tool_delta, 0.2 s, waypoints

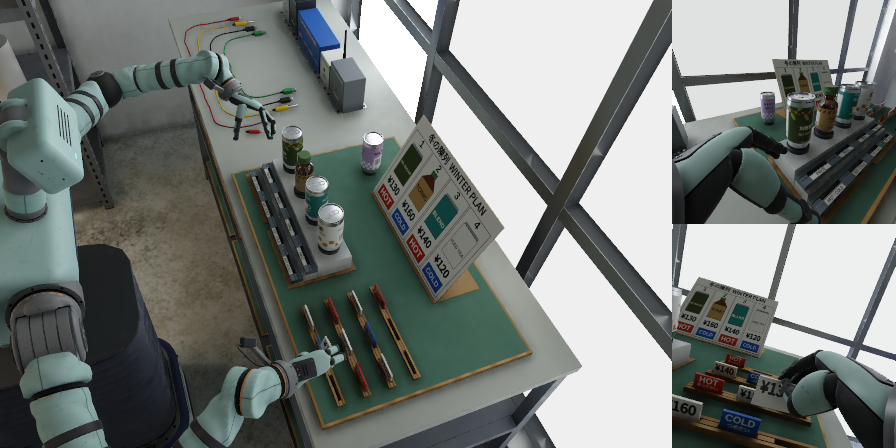R 18 994 482, 23 79 57, 94 -33 9, 0, tips 16 55 91, 19 62 106, 3 61 106. L -171 974 1078, 7 71 -70, -99 0 -10, 74, tips 13 5 105, 18 -80 107, 4 -84 106. Base. Camera 1089, 3 78 63, 100 -4 0

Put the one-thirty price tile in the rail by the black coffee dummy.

R551493512500500500501t501504497i500495499m500497499 L500500500500500500501t500500500i500496499m500500500 B500500500
